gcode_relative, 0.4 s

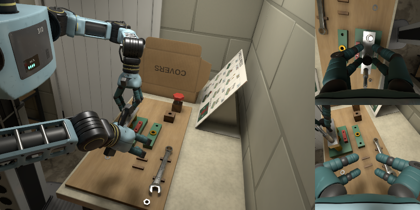R 482 -155 992, 37 68 -64, 88 -48 0, 30, tips 19 -23 109, 19 23 109, -19 23 109, -19 -23 109. L 417 30 988, -3 -25 -97, -100 9 0, 16, tips 19 16 131, 19 -16 131, -19 -18 132, -19 18 131. Base. Camera 563 -669 1443, -4 85 -52, 99 9 7

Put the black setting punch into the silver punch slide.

T1 G91 G1 X0.0 Y0.0 Z0.0 A0.0 B0.0 C0.0 S30.4
T2 G91 G1 X0.3 Y-0.4 Z-15.0 A0.0 B0.0 C0.0 S16.5
T2 M100 (middle) 0.0 1.9 -1.2
T2 M100 (ring) 0.0 -1.1 0.0
